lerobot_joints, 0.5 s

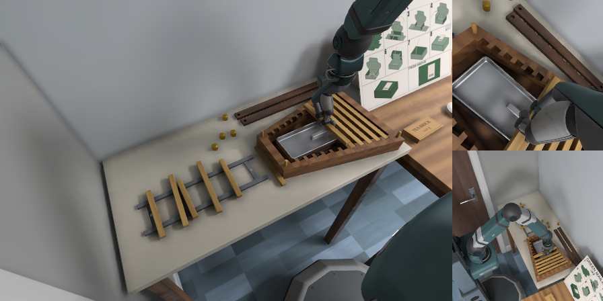R joints 15 39 115 23 -9, 455 -98 67, -56 6 -83, 82 -10 -56, 0, tips 30 61 108, 20 42 64, 5 43 114. Torso joints 686. Base. Camera 142 357 594, 58 -25 -78, -49 -87 -9
{"j1.pos": 15.3, "j2.pos": 39.5, "j3.pos": 115.1, "j4.pos": 22.7, "j5.pos": -8.7, "grip.pos": 0, "thumb_x.pos": 29.6, "thumb_y.pos": 60.9, "thumb_z.pos": 108.4, "index_x.pos": 20.3, "index_y.pos": 42.1, "index_z.pos": 63.8, "middle_x.pos": 5.0, "middle_y.pos": 42.7, "middle_z.pos": 113.8, "t1.pos": 686.0, "forward.pos": 0.0, "left.pos": 0.0, "turn_left.pos": 0.0}

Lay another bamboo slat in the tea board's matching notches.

{"j1.pos": 15.3, "j2.pos": 39.9, "j3.pos": 115.9, "j4.pos": 20.0, "j5.pos": -8.2, "grip.pos": 0, "thumb_x.pos": 22.3, "thumb_y.pos": 62.8, "thumb_z.pos": 107.6, "index_x.pos": 20.3, "index_y.pos": 41.5, "index_z.pos": 63.6, "middle_x.pos": 5.0, "middle_y.pos": 41.3, "middle_z.pos": 112.2, "t1.pos": 686.0, "forward.pos": 0.0, "left.pos": 0.0, "turn_left.pos": 0.0}
